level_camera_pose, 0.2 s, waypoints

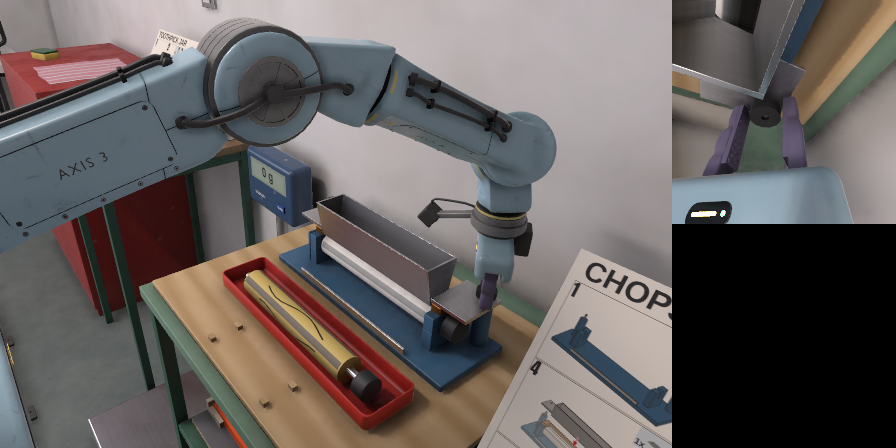R 211 417 583, 0 100 0, 27 0 96, 35. Base. Camera 533, 0 49 87, 100 -1 0
R553604396500600500527500596035 B500500500

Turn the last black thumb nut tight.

R551604396500600500480500598035
